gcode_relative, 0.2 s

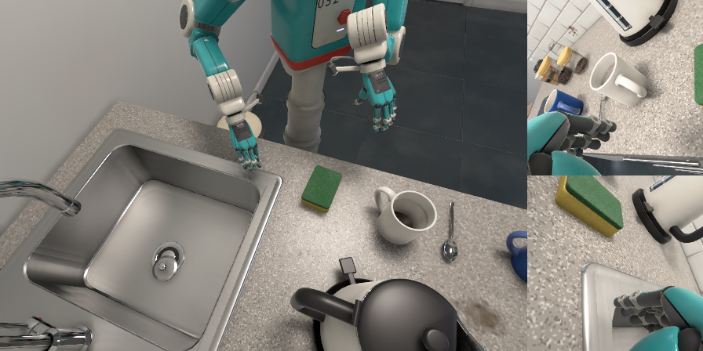R 170 -249 212, 0 0 -100, 100 0 0, 63, tips 10 -8 81, 14 69 82, 3 70 83, -8 70 80, -19 69 68. L 259 -16 309, 0 0 -100, -100 0 0, 63, tips 10 8 81, 14 -69 82, 3 -70 83, -8 -70 80, -19 -69 68. Camera 531 -343 740, -48 16 -86, 41 91 -6

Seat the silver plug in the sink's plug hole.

T2 G91 G1 X13.7 Y34.8 Z-0.3
